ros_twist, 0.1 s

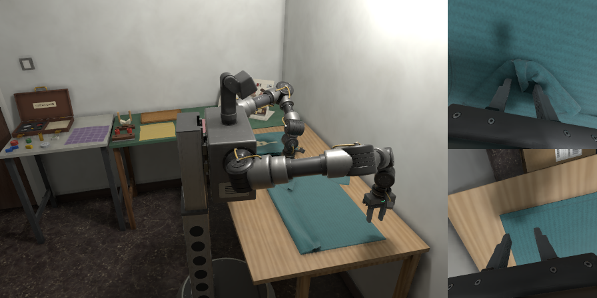R 617 -223 107, 0 0 -100, -100 -9 0, 42. L 384 260 26, 0 0 -100, 10 -99 0, 40. Base. Camera -64 -1235 1044, 6 87 -48, 100 -9 -4

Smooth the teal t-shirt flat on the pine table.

right_twist: {linear: {x: 0.000, y: 0.000, z: 0.000}, angular: {x: 0.00, y: 0.00, z: 0.00}}
right_gripper: {position: 0.042}
left_twist: {linear: {x: -0.003, y: -0.004, z: -0.008}, angular: {x: 0.01, y: 0.02, z: -0.01}}
left_gripper: {position: 0.040}
cmd_vel: {linear: {x: 0.000, y: 0.000}, angular: {z: 0.00}}
